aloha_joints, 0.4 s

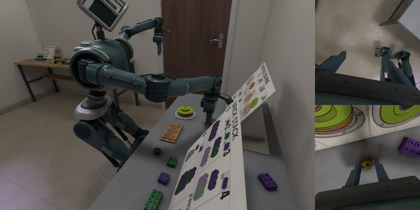R joints 81 26 -92 66 -95 82 -118, 572 -167 25, -1 -1 -100, -37 -93 1, 36. L joints 27 108 -7 116 115 -102 24, 299 424 275, 0 0 -100, 0 -100 0, 110. Torso joints 306. Base. Camera 384 -884 490, -9 89 -46, 100 7 -6
[0.479, 1.885, -0.114, 2.032, 2.000, -1.775, 0.412, 1.00, 1.417, 0.445, -1.597, 1.147, -1.660, 1.438, -2.051, 0.33, 0.306, 0.000, 0.000, 0.000]

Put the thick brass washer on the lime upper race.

[0.480, 1.885, -0.114, 2.032, 2.000, -1.775, 0.412, 1.00, 1.413, 0.445, -1.598, 1.147, -1.662, 1.434, -2.051, 0.00, 0.306, 0.000, 0.000, 0.000]
